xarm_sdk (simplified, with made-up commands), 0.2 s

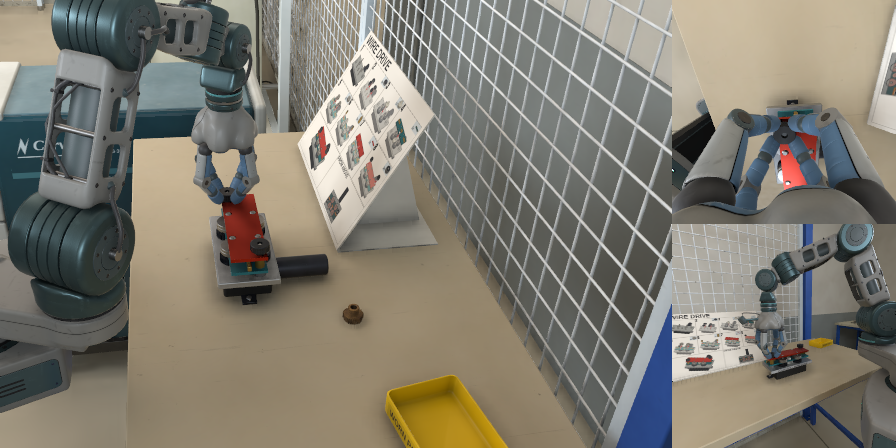R 491 110 112, 0 0 -100, 35 -94 0, 23, tips 0 -20 157, 21 0 157, 0 22 157, -21 0 157. Base. Camera 23 -908 773, 48 69 -54, 84 -54 6
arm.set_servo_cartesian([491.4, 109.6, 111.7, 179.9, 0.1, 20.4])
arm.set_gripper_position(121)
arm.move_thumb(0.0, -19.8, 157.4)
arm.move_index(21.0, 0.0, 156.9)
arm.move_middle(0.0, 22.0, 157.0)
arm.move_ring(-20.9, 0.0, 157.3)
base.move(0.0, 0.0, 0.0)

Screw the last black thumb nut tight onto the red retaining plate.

arm.set_servo_cartesian([492.3, 107.8, 112.5, 179.9, 0.1, -7.6])
arm.set_gripper_position(42)
arm.move_thumb(0.0, -1.7, 148.4)
arm.move_index(-3.9, 0.0, 142.9)
arm.move_middle(0.0, -3.6, 143.1)
arm.move_ring(5.9, 0.0, 142.2)
